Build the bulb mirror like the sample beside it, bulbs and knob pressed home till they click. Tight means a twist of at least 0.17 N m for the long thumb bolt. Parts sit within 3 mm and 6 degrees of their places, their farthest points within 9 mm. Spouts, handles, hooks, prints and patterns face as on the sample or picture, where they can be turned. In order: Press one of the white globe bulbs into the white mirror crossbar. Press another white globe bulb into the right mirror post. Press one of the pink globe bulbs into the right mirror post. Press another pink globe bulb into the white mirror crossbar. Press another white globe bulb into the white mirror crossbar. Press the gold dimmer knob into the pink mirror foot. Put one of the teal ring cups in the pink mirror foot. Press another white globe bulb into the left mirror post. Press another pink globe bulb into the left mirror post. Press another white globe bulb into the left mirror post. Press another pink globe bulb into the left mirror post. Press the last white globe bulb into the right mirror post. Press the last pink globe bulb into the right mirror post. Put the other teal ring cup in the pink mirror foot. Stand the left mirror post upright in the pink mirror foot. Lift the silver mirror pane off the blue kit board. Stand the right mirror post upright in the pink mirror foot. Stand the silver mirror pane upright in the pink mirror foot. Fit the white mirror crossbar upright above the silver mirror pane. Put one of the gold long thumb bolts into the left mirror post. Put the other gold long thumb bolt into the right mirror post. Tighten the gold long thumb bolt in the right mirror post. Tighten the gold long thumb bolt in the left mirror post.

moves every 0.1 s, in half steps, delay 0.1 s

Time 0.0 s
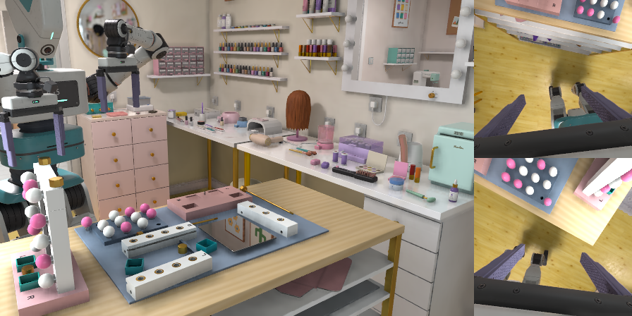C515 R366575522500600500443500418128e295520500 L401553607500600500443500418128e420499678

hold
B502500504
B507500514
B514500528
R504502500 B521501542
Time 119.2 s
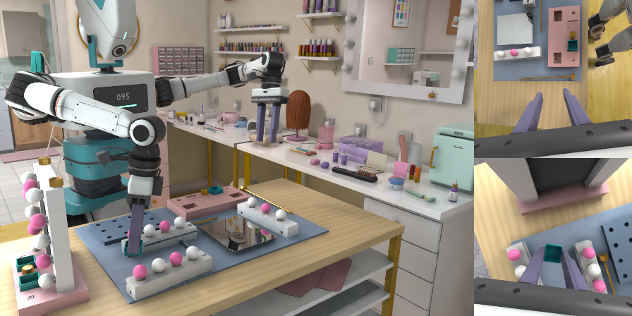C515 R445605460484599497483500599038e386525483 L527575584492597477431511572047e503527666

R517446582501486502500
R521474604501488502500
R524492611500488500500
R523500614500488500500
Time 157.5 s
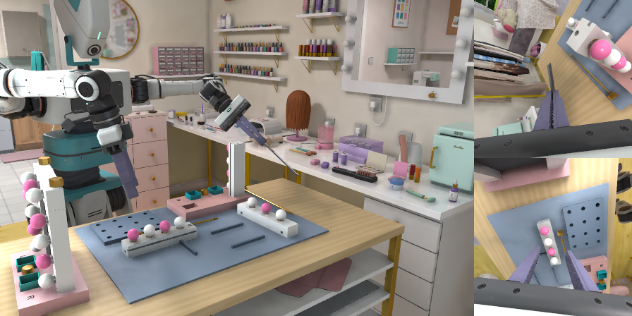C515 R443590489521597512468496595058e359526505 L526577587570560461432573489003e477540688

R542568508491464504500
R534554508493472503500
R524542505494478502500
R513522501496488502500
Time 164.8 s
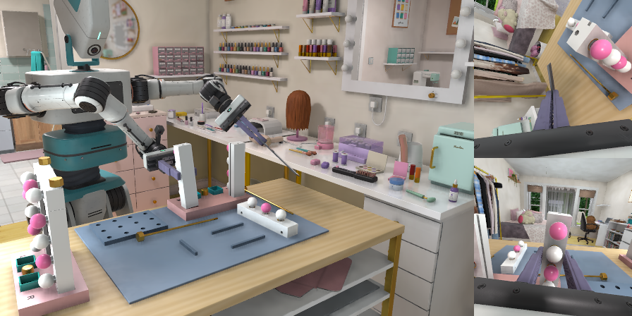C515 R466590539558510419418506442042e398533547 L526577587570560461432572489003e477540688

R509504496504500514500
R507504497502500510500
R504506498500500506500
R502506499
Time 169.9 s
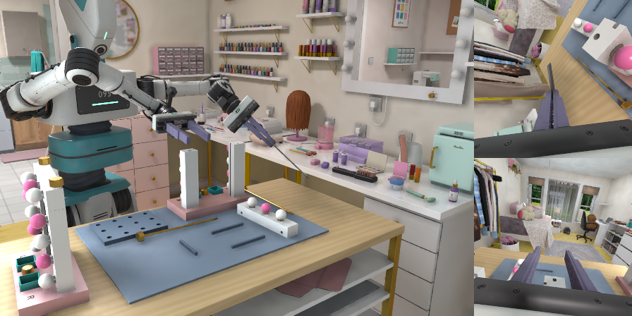C515 R478562531556517419418500443054e400513534 L535577579570560461432572489003e486540681

hold
hold
R497496503
hold
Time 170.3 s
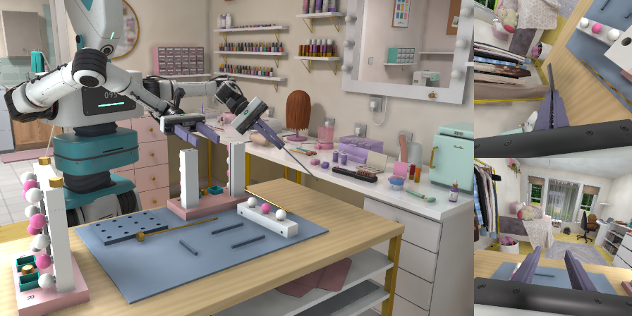C515 R483562527556517419418500443054e404513530 L540577576570560461432572489003e490540677

hold
hold
hold
R484492483508500503500e481480480 L503480492493488505500
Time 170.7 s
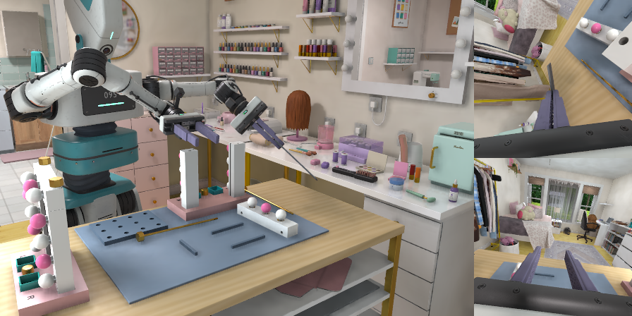C515 R482562527556517419418500443054e404513531 L539577576570560461432573489003e490540677

R467486462516500506500e456452462 L505458485488476514500
R448478442523502508500e432446440 L505436476484466520500
R437474433528502510500 L507422471479458522500
R433472428533502512500 L507416469477454523500
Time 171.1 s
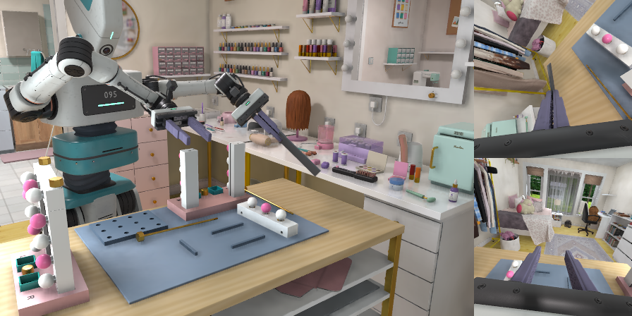C515 R474558518555531422418504444054e389503518 L541567572569565470428562468003e492534664

R430470425533504512500 L506414467478452524500
R430470425531504513500 L506414467476452525500
R430470425531502513500 L504416468476452525500e481444408
R430468425533502512500 L497422471477452523500e473444414
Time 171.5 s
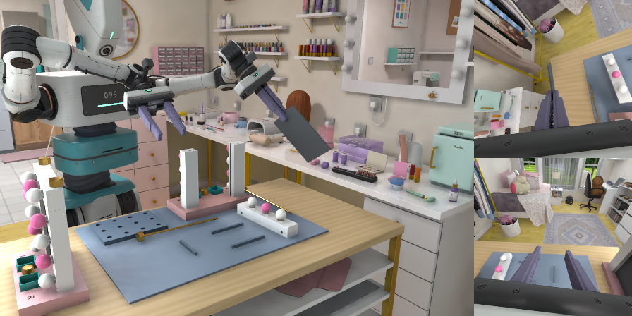C515 R458552502550554432416511447054e362500501 L542548565563576483436538434003e490523643

R428468426533504512500 L483430475477452523500e466448419
R429468428531504513500 L461448484476452525500e469458435
R431468429531502513500 L438464491476452525500e475470456
R431468429531502511500 L419480497478452524500e483476479
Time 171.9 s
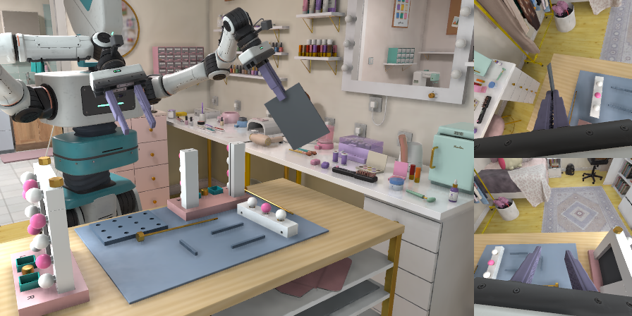C515 R442544486543574448414516452054e341505494 L535534560551585490461513409003e483514629

R433468433529502512500 L407488500478452524500e487470501
R439472441526502511500 L401490502476452525500e490464517
R449474450522502510500 L399492503477450527500e488462522
R460480460516502508500 L399492503477450529500e488462522
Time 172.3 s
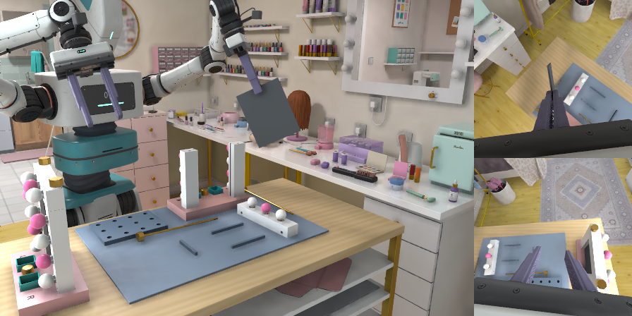C515 R429538474538585464413520456054e333508493 L517532560539592492491495401003e481509630

R471486471513502505500 L400490500477452527500e489462531
R482494484 L402490499477454527500e487462538
L409492499478456526500e484460539
R500500500 L422494500481462523500e487468536
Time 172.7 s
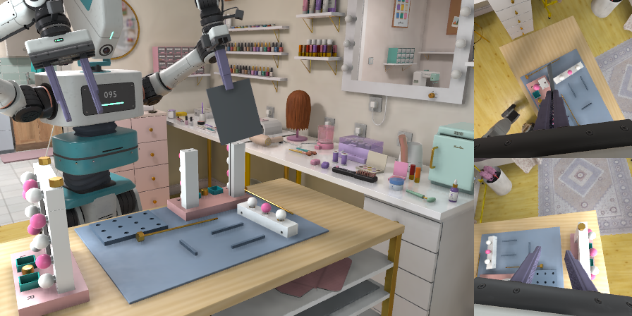C515 R421535467534590473411521459054e332508493 L492529561521597486535479409003e477498638

L436496498484470518500e494484528
L458510498490480513500e504500520
L478522500494490507500e508508514
L493518499497496503500
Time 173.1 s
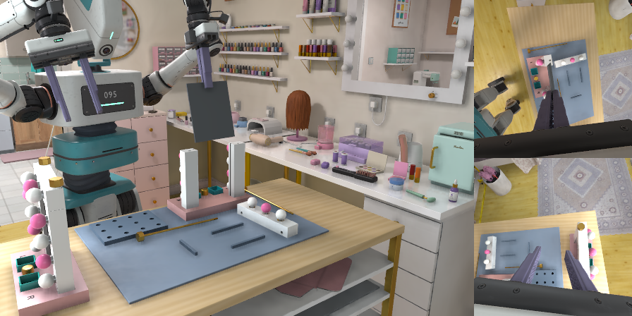C515 R421535467534590472411521459054e332508493 L480530561514597480554476419003e477496642

hold
L500500500
hold
hold
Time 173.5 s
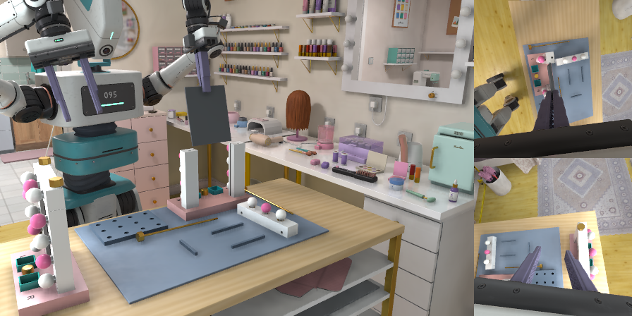C515 R422535467534590472411521459054e332508493 L479532561512597479556476421003e477497643

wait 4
L501504497
L501508497498500501500
L501508497
L502506499
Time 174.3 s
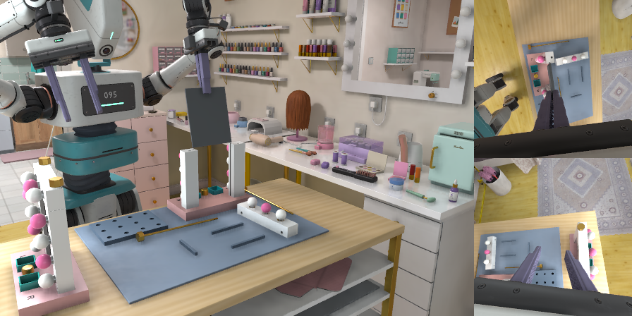C515 R422535467534590472411521459054e332508493 L479533560512597479556476421003e478498643

L501504502
L499502503500498500500
L499502503501496502500
hold
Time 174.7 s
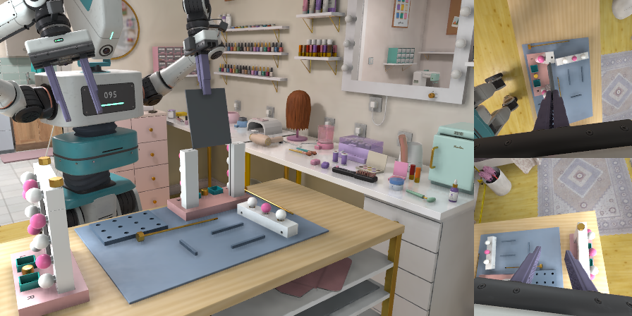C515 R422535467534590472411521459054e332508493 L479534561512597479557476422003e478498644

L501502502499496503500
L501500502498496501500
L502500504
L503500503
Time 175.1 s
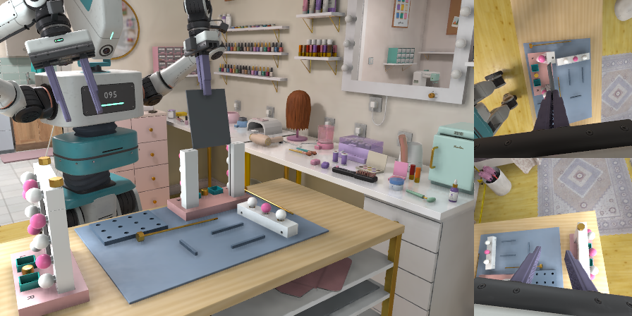C515 R422535467534590472411521459054e332508493 L480534561512597479559476423003e479498644

L501502502501502497500
hold
L497502499504502498500
L497502499504504498500
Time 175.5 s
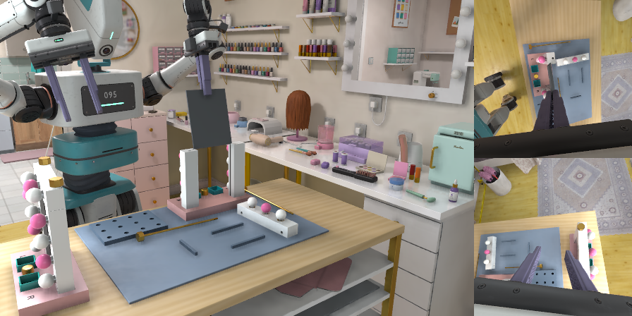C515 R421535467534590472411521459054e332508493 L480535561512597478558475422003e479498645

L500502496506504500500
L505502491510504504500
L510502483515502509500
L514496477515500511500
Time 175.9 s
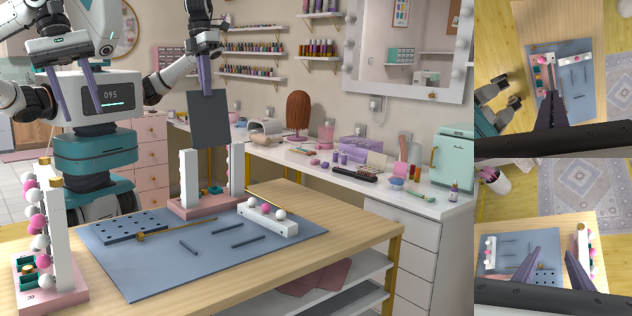C515 R422535467534590472411521459054e332508493 L481535559509599486556483419003e477498638

L516496476515498511500
L514500477515500509500
L513502479512500508500
L511504485509500505500
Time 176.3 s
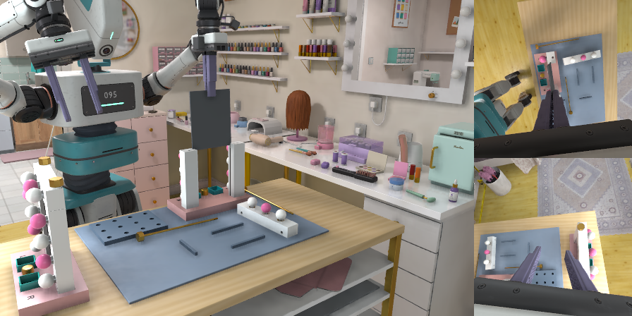C515 R422535467534590472411521459054e332508493 L483535555501600497557497418003e473499626

hold
L502500499500500500500
hold
hold
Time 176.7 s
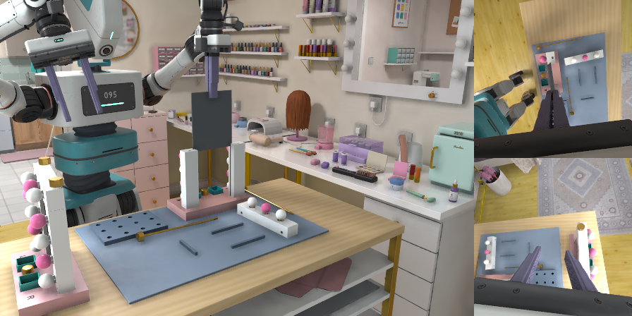C515 R422535467534590472411521459054e332508493 L484535553499600499557500418003e470500620

L499524498
L500548500
L501564502e529520523
L500572500e528522521
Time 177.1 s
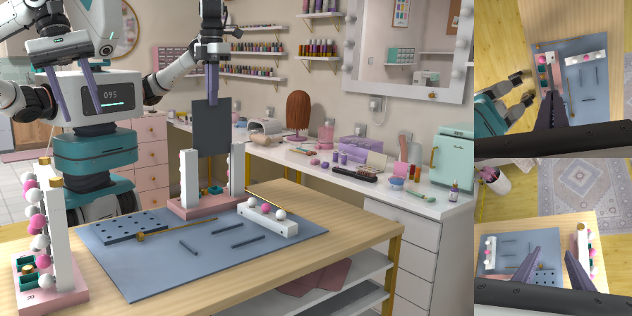C515 R422535467534590472411521459054e332508493 L484542553500600499557500418003e473502622

L500576500
L500574500
L500574500
L500574500
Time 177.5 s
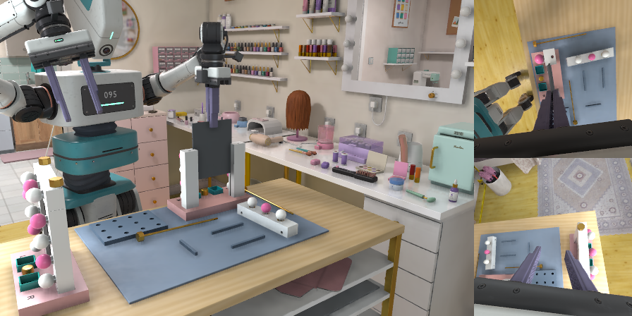C515 R422535467534590472411521459054e332508493 L484559553499600499557500418003e479508626

L500570500
L500562500e511520506
L498546501
L498530501
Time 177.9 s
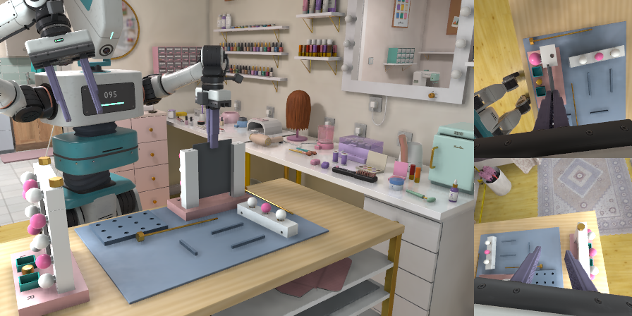C515 R422535467534590472411521459054e332508493 L484575553499600499557500418003e483515628

L500514500
hold
L500502500
hold
L500502500502500499517
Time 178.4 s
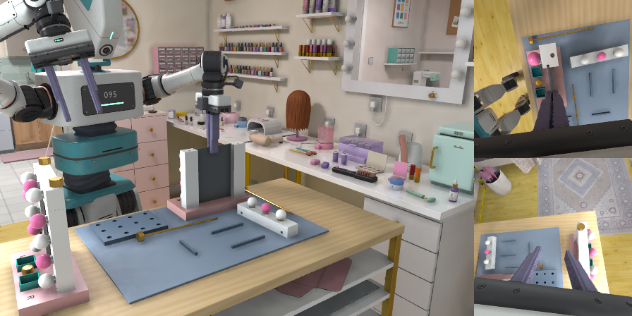C515 R422535467534590472411521459054e332508493 L484577553499600499557500418003e484516629

hold
hold
hold
hold
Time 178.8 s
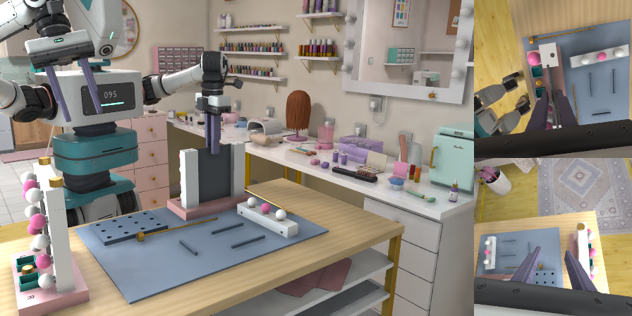C515 R422535467534590472411521459054e332508493 L484577553499600500557500418020e483516628

hold
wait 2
L502472499
L504446498500506500500
L510450494498528496500
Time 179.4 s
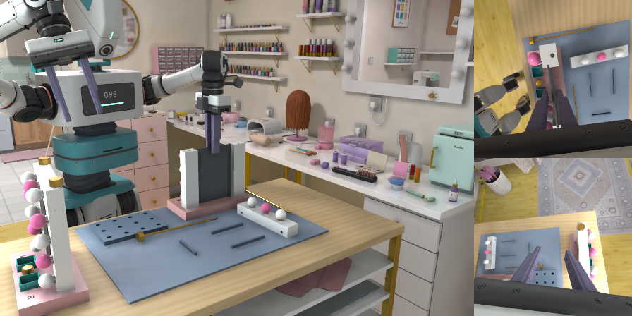C515 R422535467534590472411521459054e332508493 L485575553500600500557500418020e483515628

L521468487500548494535
L527484482500558494500
L529496481500562494500e493500483
L527502482499564492500
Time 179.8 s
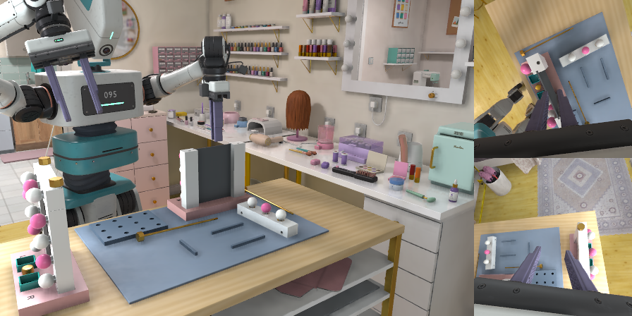C515 R422535467534590472411521459054e332508493 L488567551503600499529498404020e481514625

L527502482499562492500
L527502482501562491500
L529502481501562491500
L526500480499562492500
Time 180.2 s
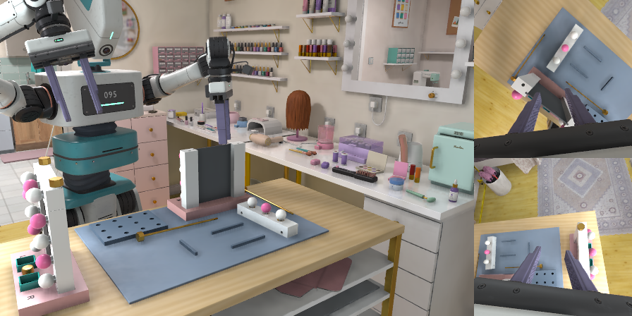C515 R422535467534590472411521459054e332508493 L495567546507600496481498402055e480515622

L526500480500564494500e496504495
L527502482500564494500e497502493
L525504483499562492500
L523506482501562491500
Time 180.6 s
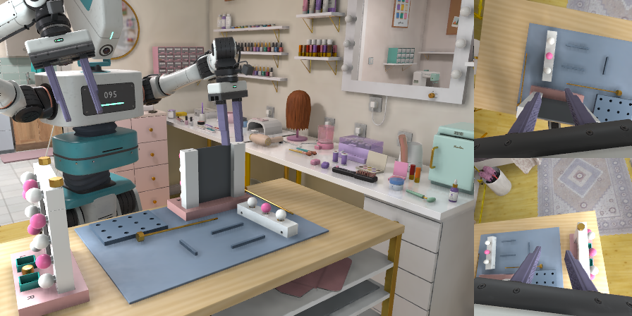C515 R422535467534590472411521459054e332508493 L501567542510599491432500426055e480517620

L524510484502562488500
L520514485504562488500
L519518488505560487500
L517522489506560484500e501506497
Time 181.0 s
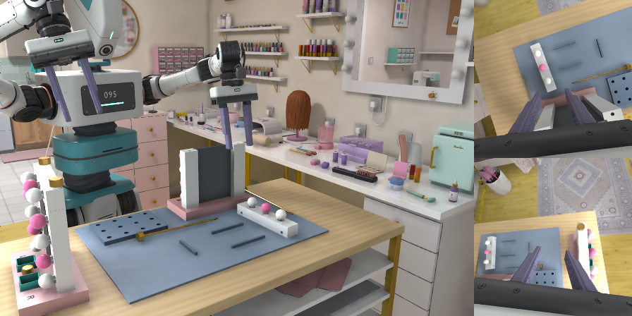C515 R422535467534590472411521459054e332508493 L505569538512598487408506461055e479519618

L518526490506560484500e503506501
L518524490506560484500
L518526490506560484500
L515524489506562484500
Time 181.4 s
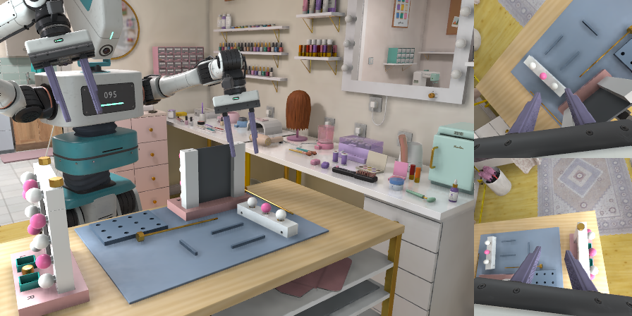C515 R421535467534590472411521459054e332508493 L509575536517597486402518506055e480521618

L515524489506562484500
L515526489506560484500
L514526488507560486500
L514526488507560486500e504510505
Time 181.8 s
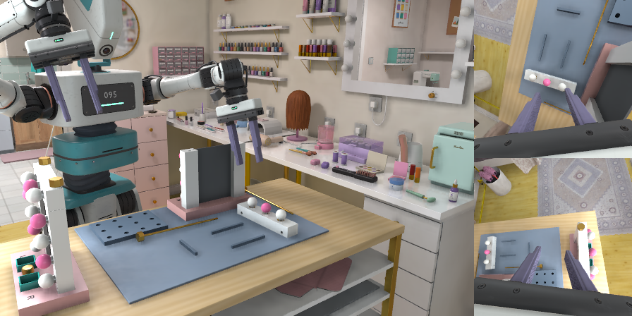C515 R422535467534590472411521459054e332508493 L513580533521596481419528551055e482525619

L515524489506560484500
L515524489506560484500
L515526489508560484500
L515526489509560481500
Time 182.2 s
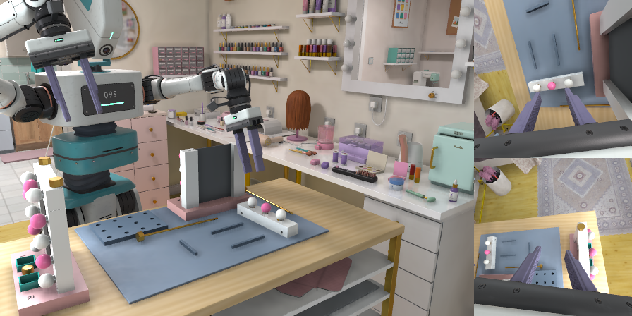C515 R422535467534590472411521459054e332508493 L516586531522595476454532583055e483528620

L514524488509558481500
L515524489509558481500
L515524489510558478500e502508504
L515526489512558476500e501504502
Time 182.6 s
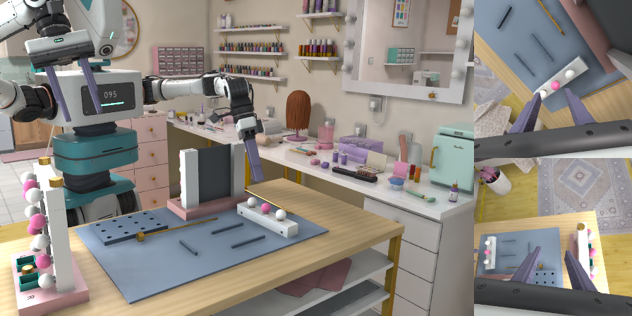C515 R422535467534590472411521459054e332508493 L519592528524593472500528596055e483532620

L515524489512558478500
L515524489512556478500
L515524489510554478500
L513522490509550481500
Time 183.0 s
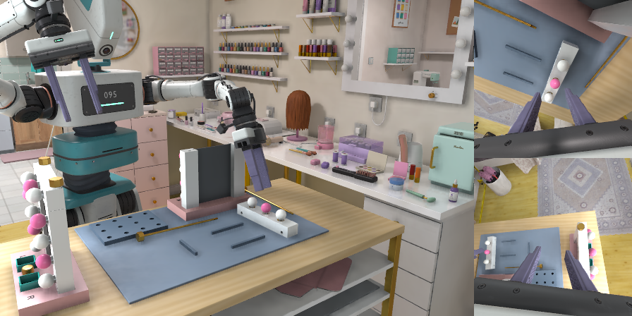C515 R422535467534590472411521459054e332508493 L523598526528591468551514585055e484536619

L511518491508542484500
L508514494507534486500
L505510496504524490500
L504506498502512495500
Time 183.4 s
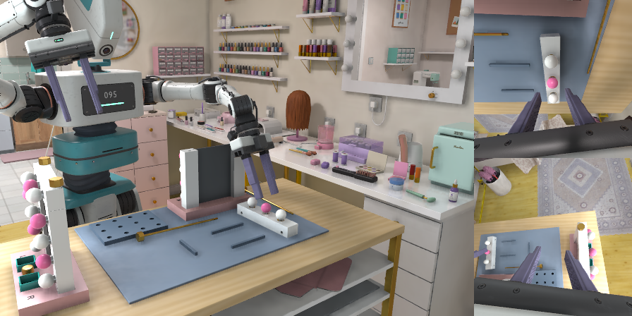C515 R422535467534590472411521459054e332508493 L525602524529589465575502566055e484538619

L502502499
hold
L500498500500500500500
L500502500
L499518498
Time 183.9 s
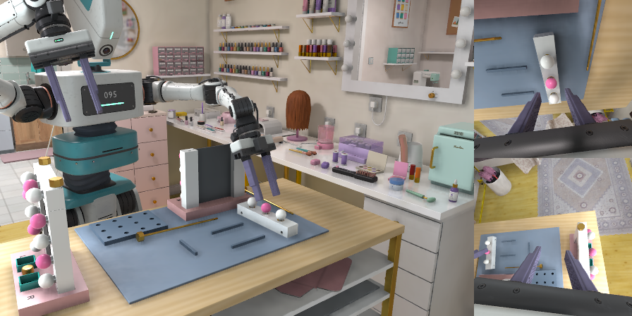C515 R422535467534590472411521459054e332508493 L525602524529589465577500563055e484539619

L499538498
L499546498500502500500
L501544497
L500534500e498508496
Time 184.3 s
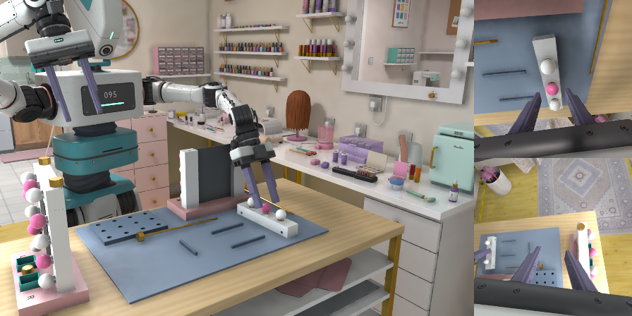C515 R422535467534590472411521459054e332508493 L525609523528589465578500563055e484542619

L500524500e498502496
L500512500e499502498
Le500502500
hold
